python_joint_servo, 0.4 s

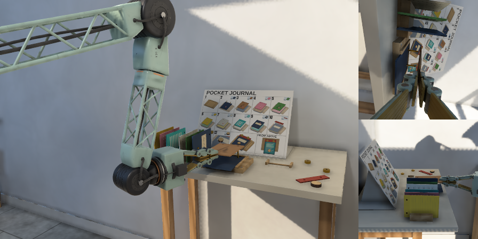R joints 18 72 126 2 -107 -90, 853 -280 73, 94 -35 -2, 2 0 100, 3. Torso joints 157. Base. Camera -139 -732 423, 85 50 -19, 50 -87 -4
arm.servo_j([0.313, 1.260, 2.192, 0.042, -1.861, -1.566])
arm.gripper.move(0.003)
torso.move(0.157)
base.move(0.000, 0.000, 0.000)

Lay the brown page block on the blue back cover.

arm.servo_j([0.313, 1.278, 2.179, 0.042, -1.869, -1.566])
arm.gripper.move(0.000)
